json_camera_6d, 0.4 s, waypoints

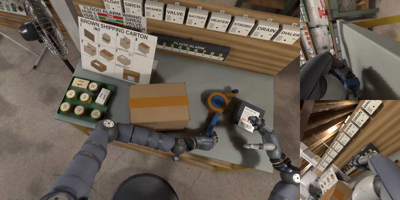R 397 127 755, -93 -34 9, 36 -91 22, 96, tips 15 -12 123, 21 104 125, 4 106 125, -13 107 121, -28 103 103. L 289 177 963, 43 -43 79, -85 -48 20, 17, tips 14 -32 124, 21 -64 126, 4 -65 125, -12 -61 121, -27 -62 109. Base. Camera 992, -1 -37 -93
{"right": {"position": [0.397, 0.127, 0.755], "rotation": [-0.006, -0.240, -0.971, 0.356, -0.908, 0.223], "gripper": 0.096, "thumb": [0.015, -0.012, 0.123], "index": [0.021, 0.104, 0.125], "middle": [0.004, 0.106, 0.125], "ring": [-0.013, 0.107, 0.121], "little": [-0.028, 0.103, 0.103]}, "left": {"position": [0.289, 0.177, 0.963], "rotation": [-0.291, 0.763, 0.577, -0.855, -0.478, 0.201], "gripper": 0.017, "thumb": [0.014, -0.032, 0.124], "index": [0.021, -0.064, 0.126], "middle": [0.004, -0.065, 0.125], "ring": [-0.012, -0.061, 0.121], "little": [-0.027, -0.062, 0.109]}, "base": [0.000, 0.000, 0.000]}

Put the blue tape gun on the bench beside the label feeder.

{"right": {"position": [0.398, 0.127, 0.755], "rotation": [-0.006, -0.241, -0.971, 0.356, -0.908, 0.223], "gripper": 0.096, "thumb": [0.015, -0.012, 0.123], "index": [0.021, 0.105, 0.125], "middle": [0.004, 0.106, 0.125], "ring": [-0.013, 0.107, 0.121], "little": [-0.028, 0.104, 0.103]}, "left": {"position": [0.289, 0.176, 0.963], "rotation": [-0.292, 0.764, 0.576, -0.855, -0.478, 0.200], "gripper": 0.030, "thumb": [0.014, -0.023, 0.124], "index": [0.020, -0.073, 0.125], "middle": [0.004, -0.073, 0.125], "ring": [-0.012, -0.070, 0.121], "little": [-0.027, -0.072, 0.109]}, "base": [0.000, 0.000, 0.000]}
